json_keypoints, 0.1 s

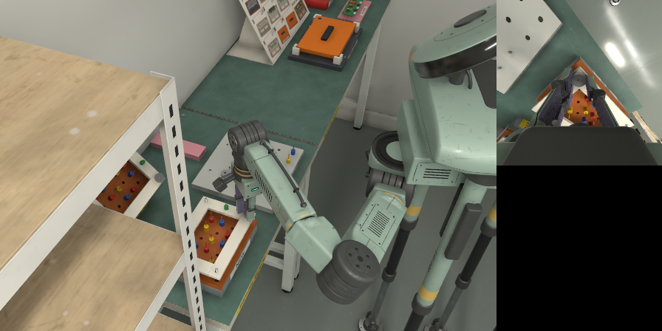R 575 42 78, 0 0 -100, -48 88 0, 22. Base. Camera 501 899 1094, 6 -71 -71, -100 -8 0
{"arm": {"points": [575.0, 41.6, 198.4, 585.3, 23.3, 78.4, 565.2, 60.1, 78.4]}, "base": [0.0, 0.0, 0.000]}

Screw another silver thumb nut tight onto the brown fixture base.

{"arm": {"points": [574.0, 41.5, 198.4, 587.7, 18.1, 78.4, 560.9, 65.1, 78.4]}}
